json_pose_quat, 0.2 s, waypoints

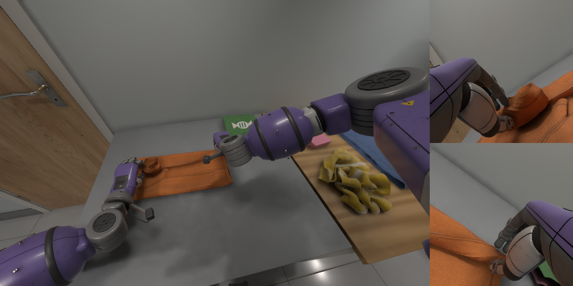R 552 -107 818, 22 0 -97, 97 -1 22, 20, tips 15 29 124, 21 64 125, 4 64 125, -13 63 121. L 507 192 828, 67 0 -74, -74 1 -67, 19, tips 16 -29 124, 21 -63 125, 4 -63 125, -13 -63 121. Base. Head -11 47. Camera 174 -16 1281, 67 -14 -73, -20 -98 0
{"right": {"position": [0.552, -0.107, 0.818], "rotation": [0.078, 0.705, 0.700, 0.080], "gripper": 0.020, "thumb": [0.015, 0.029, 0.124], "index": [0.021, 0.064, 0.125], "middle": [0.004, 0.064, 0.125], "ring": [-0.013, 0.063, 0.121]}, "left": {"position": [0.507, 0.192, 0.828], "rotation": [0.252, -0.658, 0.663, -0.254], "gripper": 0.019, "thumb": [0.016, -0.029, 0.124], "index": [0.021, -0.063, 0.125], "middle": [0.004, -0.063, 0.125], "ring": [-0.013, -0.063, 0.121]}, "base": [0.000, 0.000, 0.000], "head": [-0.199, 0.821]}

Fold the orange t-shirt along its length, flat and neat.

{"right": {"position": [0.555, -0.106, 0.819], "gripper": 0.028, "thumb": [0.015, 0.025, 0.124], "index": [0.021, 0.067, 0.125], "middle": [0.004, 0.068, 0.125], "ring": [-0.013, 0.068, 0.121]}, "left": {"position": [0.509, 0.191, 0.830], "gripper": 0.026, "thumb": [0.015, -0.026, 0.124], "index": [0.021, -0.067, 0.125], "middle": [0.004, -0.068, 0.125], "ring": [-0.013, -0.068, 0.121]}, "head": [-0.197, 0.821]}
